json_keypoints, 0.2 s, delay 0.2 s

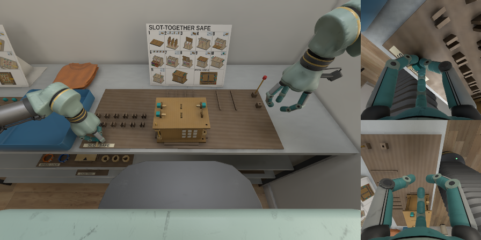R 423 -335 197, 0 0 -100, -86 50 0, 27, tips 0 -22 146, 18 11 146, -19 11 146. L 387 348 21, 0 0 -100, 99 -14 0, 7, tips 0 5 144, 14 -6 146, -14 -5 146. Base. Head 0 54. Camera 97 0 560, 58 0 -82, 0 -100 0
{"right": {"points": [422.5, -335.6, 317.2, 443.4, -347.0, 197.3, 402.6, -323.3, 197.2], "thumb": [0.0, -22.1, 146.4], "index": [18.0, 10.6, 146.3], "middle": [-18.9, 11.1, 146.3]}, "left": {"points": [387.0, 347.2, 141.0, 400.3, 345.9, 21.0, 373.0, 349.6, 21.1], "thumb": [0.0, 5.0, 144.3], "index": [14.1, -6.5, 146.4], "middle": [-13.6, -5.4, 146.3]}, "base": [0.0, 0.0, 0.000], "head": [-0.001, 0.951]}

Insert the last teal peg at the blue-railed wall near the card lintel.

{"right": {"points": [422.8, -335.7, 317.2, 443.9, -347.1, 197.2, 402.6, -323.1, 197.2], "thumb": [0.0, -22.2, 146.4], "index": [18.3, 10.8, 146.4], "middle": [-18.7, 11.2, 146.3]}, "left": {"points": [387.8, 347.4, 158.7, 397.5, 346.6, 38.7, 377.7, 349.3, 38.7], "thumb": [0.0, 3.8, 143.6], "index": [6.2, -3.8, 142.8], "middle": [-6.6, -3.3, 143.4]}, "base": [0.1, -0.1, 0.000]}
